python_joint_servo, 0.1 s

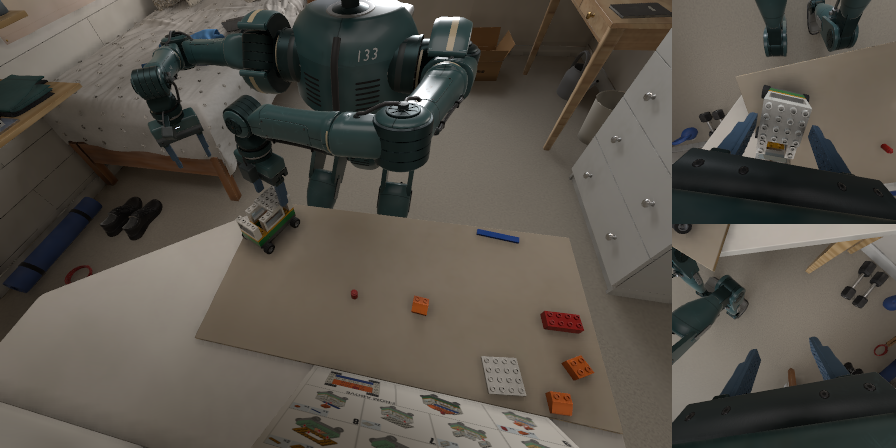R joints 119 105 -111 136 -90 100 -18, 259 -390 131, 0 0 -100, 77 -63 0, 69. L joints 97 -6 -94 94 -83 85 -99, 325 -122 125, 1 0 -100, 32 95 0, 72. Torso joints 306. Base. Camera 744 225 653, -56 -25 -79, -32 95 -7
right.servo_j([2.083, 1.831, -1.937, 2.378, -1.564, 1.751, -0.313])
right.gripper.move(0.069)
left.servo_j([1.700, -0.105, -1.641, 1.646, -1.457, 1.477, -1.727])
left.gripper.move(0.072)
torso.move(0.306)
base.move(0.000, 0.000, 0.000)

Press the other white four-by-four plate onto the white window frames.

right.servo_j([2.084, 1.830, -1.937, 2.379, -1.564, 1.751, -0.311])
left.servo_j([1.727, -0.055, -1.614, 1.677, -1.429, 1.502, -1.691])
left.gripper.move(0.088)
